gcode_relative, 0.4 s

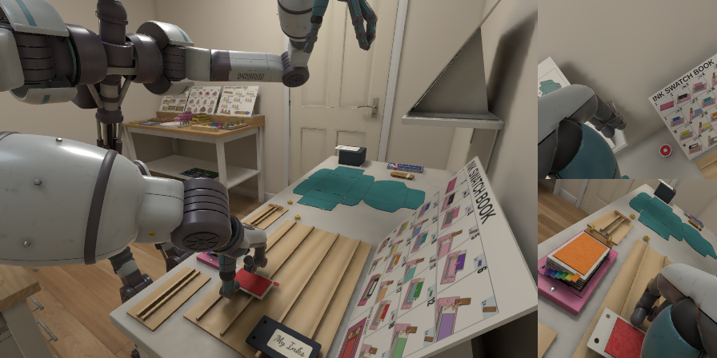R 623 -120 14, -1 0 -100, -1 100 0, 27, tips 25 25 134, 25 90 135, 8 55 84. L 660 240 496, 0 0 -100, -100 0 0, 119, tips 22 14 152, 30 -130 154, 6 -130 154. Base. Camera 906 -455 412, -51 78 -36, 84 54 -2

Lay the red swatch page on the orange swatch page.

T1 G91 G1 X-2.8 Y1.7 Z26.6 A-0.4 B-0.3 C-11.1 S11.8
